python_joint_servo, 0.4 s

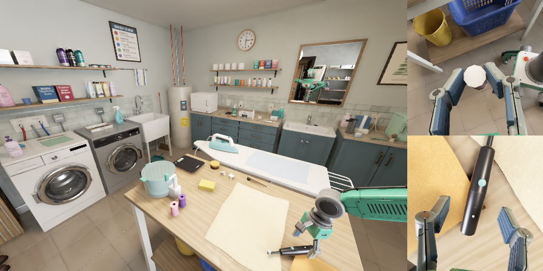R joints 126 86 18 112 -94 -50 128, 333 -514 921, 4 16 -99, 97 -26 0, 65. L joints 122 57 4 142 -40 18 105, 294 239 998, 30 -64 -71, -91 -42 0, 27. Torso joints 483. Base. Head -20 22. Camera 129 -33 1523, 87 -31 -38, -34 -94 0
right.servo_j([2.193, 1.505, 0.321, 1.956, -1.640, -0.866, 2.232])
right.gripper.move(0.065)
left.servo_j([2.123, 0.996, 0.070, 2.473, -0.695, 0.316, 1.839])
left.gripper.move(0.027)
torso.move(0.483)
base.move(0.000, 0.000, 0.000)
head.move(-0.344, 0.391)

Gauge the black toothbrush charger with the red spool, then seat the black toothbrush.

right.servo_j([2.026, 1.350, 0.307, 1.896, -1.575, -0.643, 2.248])
left.servo_j([2.123, 0.997, 0.070, 2.474, -0.695, 0.315, 1.838])
left.gripper.move(0.000)
